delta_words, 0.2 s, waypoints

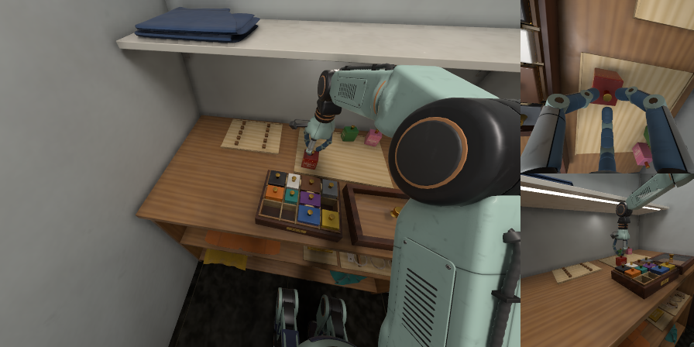R 199 458 490, 2 99 13, 53 -11 84, 28, tips 0 -22 146, 19 11 146, -19 11 147. Base. Camera 560, 0 78 62, 100 0 0

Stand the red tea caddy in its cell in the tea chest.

R right 4 down 7 away 1 tipnear 2 close 10t500505500i496498500m505497500 B500500500
